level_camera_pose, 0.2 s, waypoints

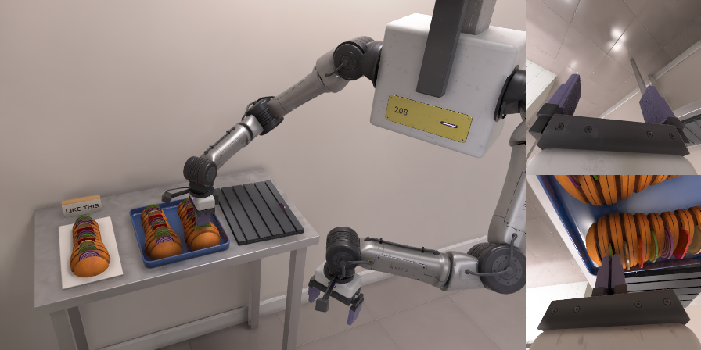R -152 834 1102, 0 100 0, -39 0 92, 2. L 196 811 755, 0 100 0, -79 0 62, 94. Camera 917, 2 52 85, 100 -4 0
R462709525500600500461500592002 L549703439500600500421500562094

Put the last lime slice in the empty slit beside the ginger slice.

R462710525500600500461500592013
